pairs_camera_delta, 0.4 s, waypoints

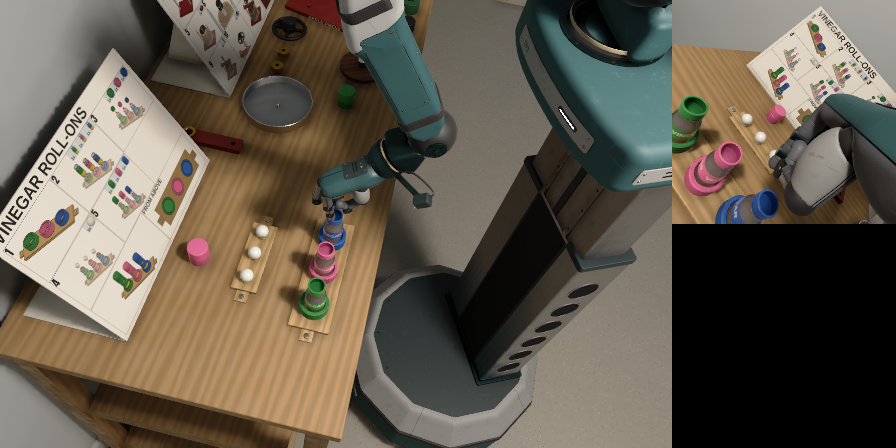R -6 -17 1014, -21 55 81, -97 -3 -23, 0, tips 21 44 80, 17 48 125, 6 43 74. Base. Camera 987, 8 -54 -84

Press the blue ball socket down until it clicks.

position x=+4 y=-7 z=+52 rotation rx=-0.1 ry=+3.1 rz=+4.5 thumb thumb_x=+0 thumb_y=+0 thumb_z=+0 index index_x=+0 index_y=+1 index_z=+1 middle middle_x=+0 middle_y=+0 middle_z=+0 | base forward=+0 left=+0 turn_left=+0.0
